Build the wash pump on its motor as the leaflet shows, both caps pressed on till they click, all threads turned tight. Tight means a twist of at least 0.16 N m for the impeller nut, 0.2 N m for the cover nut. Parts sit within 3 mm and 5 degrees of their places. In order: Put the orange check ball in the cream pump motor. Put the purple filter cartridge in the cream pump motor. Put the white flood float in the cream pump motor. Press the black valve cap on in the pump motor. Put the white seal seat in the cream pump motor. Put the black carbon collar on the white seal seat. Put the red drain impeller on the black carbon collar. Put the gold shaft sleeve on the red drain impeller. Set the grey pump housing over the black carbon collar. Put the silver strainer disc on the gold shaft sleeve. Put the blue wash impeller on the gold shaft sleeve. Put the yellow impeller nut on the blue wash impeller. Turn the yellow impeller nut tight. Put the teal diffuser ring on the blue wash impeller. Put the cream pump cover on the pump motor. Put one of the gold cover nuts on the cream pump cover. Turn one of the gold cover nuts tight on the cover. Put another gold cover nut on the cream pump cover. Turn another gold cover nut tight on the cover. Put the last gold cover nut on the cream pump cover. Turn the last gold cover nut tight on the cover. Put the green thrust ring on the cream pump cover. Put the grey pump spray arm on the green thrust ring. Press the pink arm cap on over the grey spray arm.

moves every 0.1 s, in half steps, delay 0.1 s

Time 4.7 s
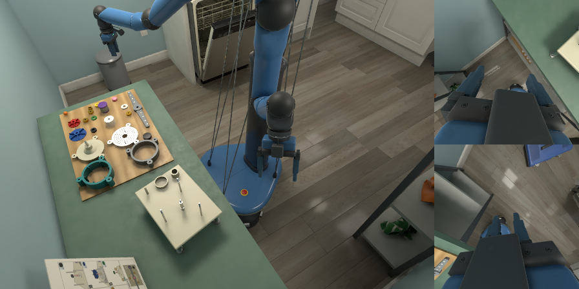C551 R332718583500600500504500600030e407653556 L547684365505588453403515517094e538684454

B526506575
B525506570
B523505565
B520505558
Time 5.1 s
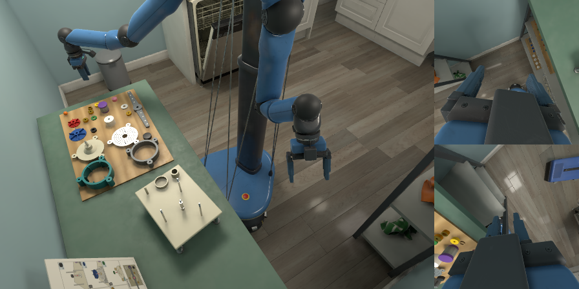C551 R314718537500600500485500599030e392653521 L567684365514588455401515498094e541684449

B517504550
B514503540
B510502530
B507501519
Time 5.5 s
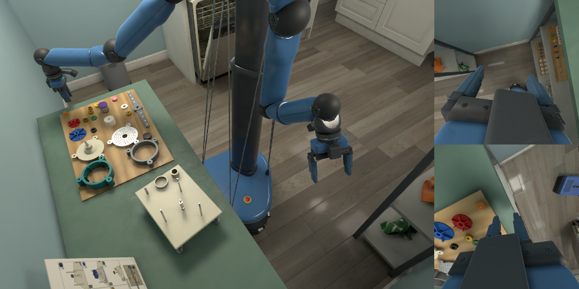C551 R307718501500600500471500596030e387653500 L583684367520588458402515483094e544684447

hold
hold
hold
hold
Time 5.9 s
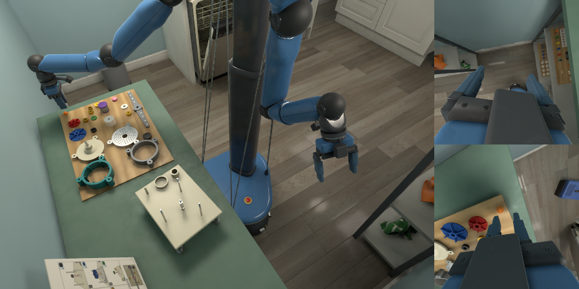C551 R306718496500600500469500595030e386653497 L585684368521588458403515481094e544684447

hold
hold
R500506485500498500500
R503512475500496500500
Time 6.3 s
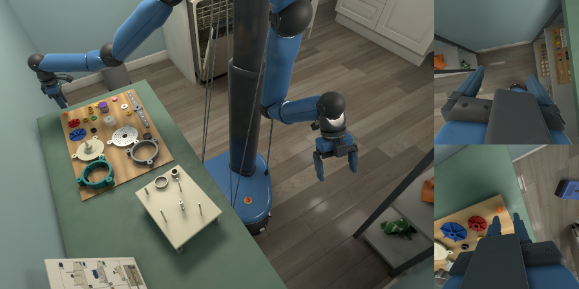C551 R306718496500600500469500595030e386653497 L585684368521588458403515481094e544684447

R504512473500496500500
R502510477
R500504485500498500500
R500500496
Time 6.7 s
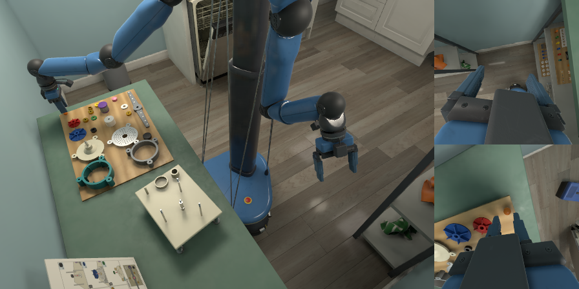C551 R307721490500600500466500594030e386653495 L585684368521588458403515481094e544684447

hold
hold
hold
R501508507
R503516512500502500500
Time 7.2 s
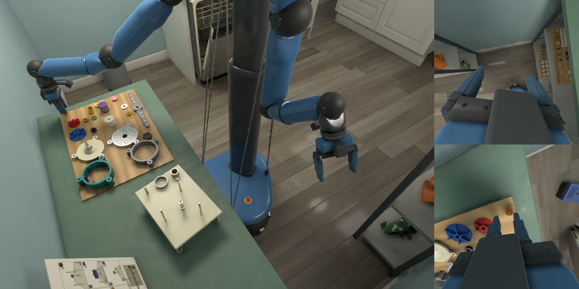C551 R307721490500600500466500594030e386653495 L585684368521588458403515481094e544684447

R502522510
R500524504
R499520502
R502518501
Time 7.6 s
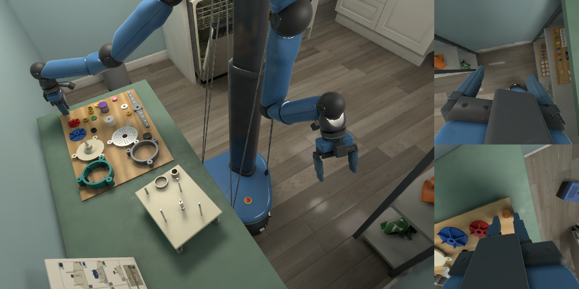C551 R307726492500600500467500594030e385652496 L585684368521588458403515481094e544684447

R502510501
hold
hold
R500500500500500500470
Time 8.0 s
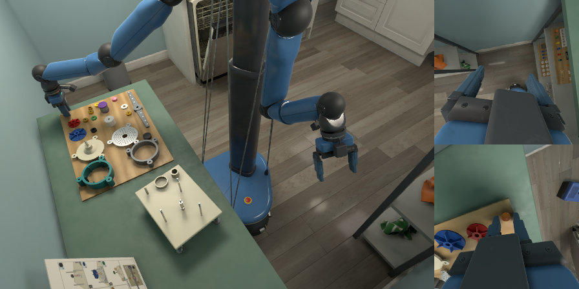C551 R307728492500600500467500594030e385652496 L585684368521588458403515481094e544684447

hold
hold
hold
hold
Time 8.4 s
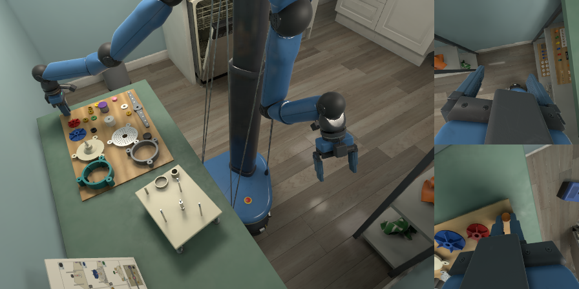C551 R307728492500600500467500594017e385652496 L585684368521588458403515481094e544684447

hold
R500494500 L500496500
R500482500e500484500 L500482500e500482500
R500466500e500466500 L500466500e500464500
R500452500e502460501 L502454501e502458496
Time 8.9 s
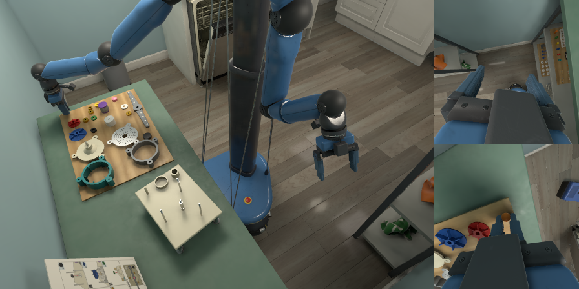C551 R307724492500600500467500594017e385648496 L584680368522588458403515481094e544680447

R502450501e504464500 L502450501e503460493
R502454501e502462501 L500452500e503460495
R502460501e500460500 L500458500e500460500
R500466500e498458499 L500466500e498460504
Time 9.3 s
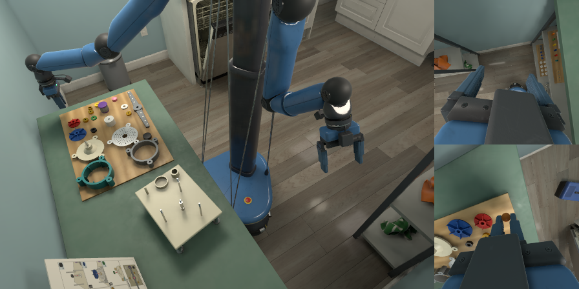C551 R307713492500600500467500594017e386640496 L585670368521588458403515481094e545671446

R500478500e496458500 L500478500e495462511
hold
R500498500
hold
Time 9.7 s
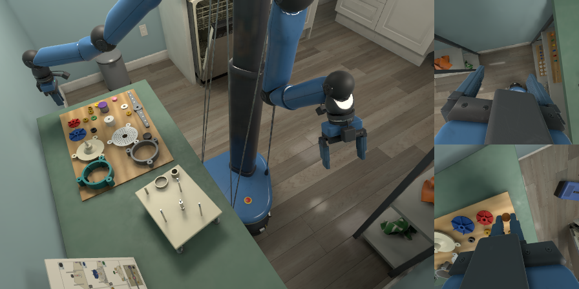C551 R307711492500600500467500594017e385635496 L585667368521588458403515481094e544666447

hold
hold
R507486494
R517476488500498500500
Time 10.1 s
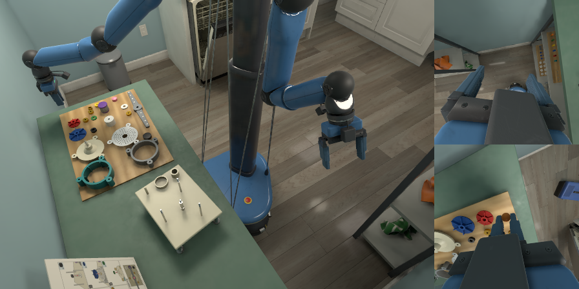C551 R307709492500600500467500594017e386636495 L585667368521588458403515481094e544666447

R538484476500494500500
R561492460500490500500
R581496445500486500500
R594496436501484498500
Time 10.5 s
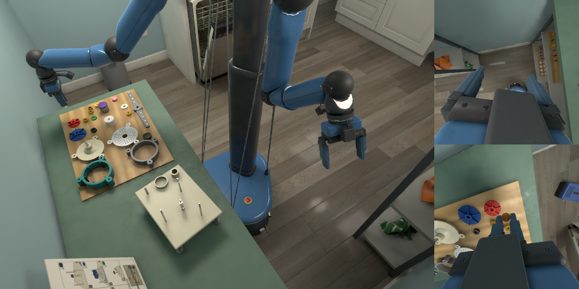C551 R319707483499600500460499592017e399648492 L585667368522588458403515481094e544666447

R599496434501482498500
R599496434498478499500
R599496434498478499500
R600496432501476498500
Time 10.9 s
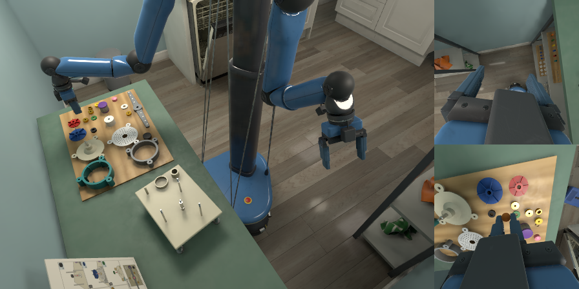C551 R341706469499600500447499585017e418659489 L585667368522588458403515481094e544666447

R600496432501476498500
R600496432499476497500
R598496431499474497500
R598496431498472499500
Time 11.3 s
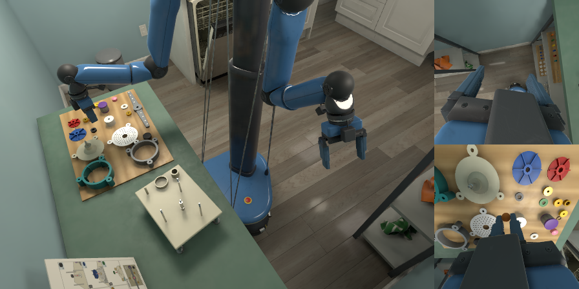C551 R363705454499600500432499573017e433663488 L585667368522588458403515481094e544666447

R599496434500474500500
R599496434501474498500
R598496431499472497500
R598496431498472499500
